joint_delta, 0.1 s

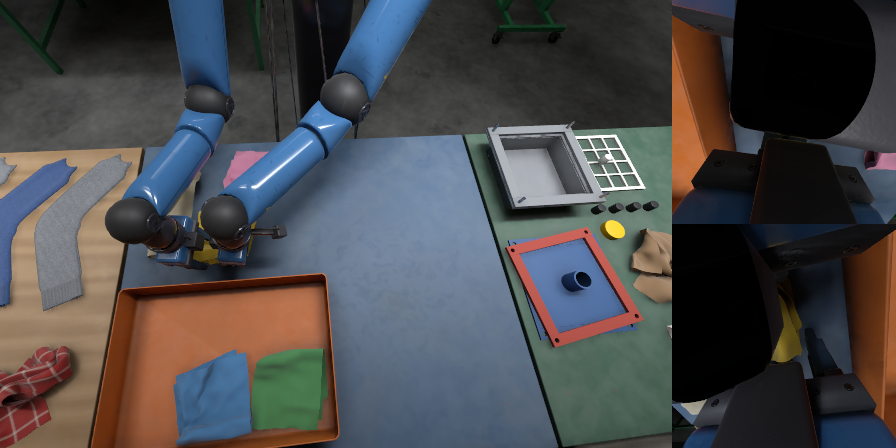R joints 9 20 88 7 -113 -95, 530 -263 19, -8 12 -99, 100 -3 -8, 58. L joints -38 41 53 7 -92 -53, 532 -173 22, -4 -12 -99, -100 2 3, 11. Torso joints 642. Base. Camera 738 10 704, -39 5 -92, 0 100 6

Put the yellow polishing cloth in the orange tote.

R499503488498503500500 L500501498500501500495 B500500500
